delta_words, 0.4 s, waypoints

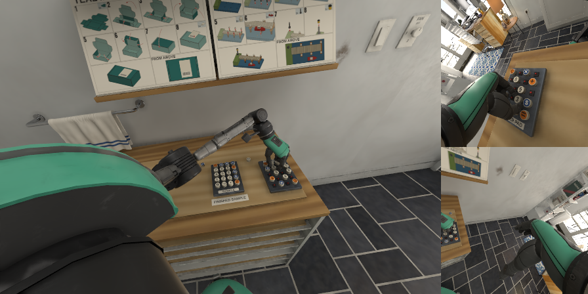R 337 3 169, 0 100 0, 68 0 74, 96, tips 15 -12 123, 21 106 124, 4 106 125, -13 107 122, -28 104 102. L 177 487 421, 0 100 1, -76 -1 65, 7, tips 16 -31 124, 16 -62 126, 7 -45 65, -10 -42 58, -22 -41 52. Base. Head 43 34. Camera 1283, -7 65 76, 99 10 0

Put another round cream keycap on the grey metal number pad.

R right 0 L up 11 away 1 tipaway 0 open 5t500504500i500497499m500501501r500500501l501500500 B500500500
